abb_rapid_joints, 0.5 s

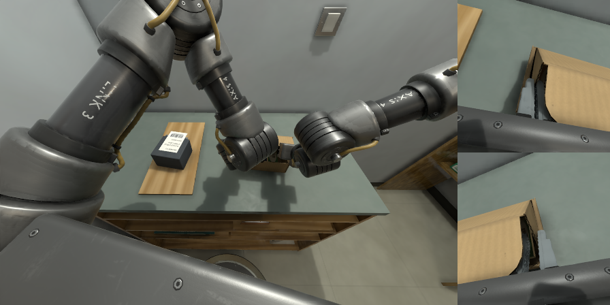R joints 113 8 -121 129 -73 -44 27, 544 -104 114, 74 9 -66, 9 -100 -4, 14. L joints 122 -12 -129 127 -74 -30 58, 520 84 115, 74 10 -67, 16 -99 3, 2. Torso joints 720. Base. Head 14 49. Camera 125 19 532, 63 16 -76, 25 -97 0
T_ROB_R: MoveAbsJ [113.3,8.4,-121.4,129.0,-72.8,-43.6,27.4], vmax, fine, tool0;
T_ROB_R: g_MoveTo 14.2;
T_ROB_L: MoveAbsJ [121.7,-11.8,-129.0,127.1,-74.5,-29.5,58.3], vmax, fine, tool0;
T_ROB_L: g_MoveTo 2.0;
Set_torso [719.6];
Set_base [0.0,0.0,0.0];
Set_head [14.2,49.2];

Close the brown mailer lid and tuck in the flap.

T_ROB_R: MoveAbsJ [119.1,10.4,-124.5,135.5,-70.4,-42.9,30.0], vmax, fine, tool0;
T_ROB_L: MoveAbsJ [121.8,-11.4,-128.7,126.8,-74.1,-29.0,57.3], vmax, fine, tool0;
T_ROB_L: g_MoveTo 0.0;
Set_torso [717.8];
Set_base [-0.1,0.0,0.0];
Set_head [14.1,49.2];
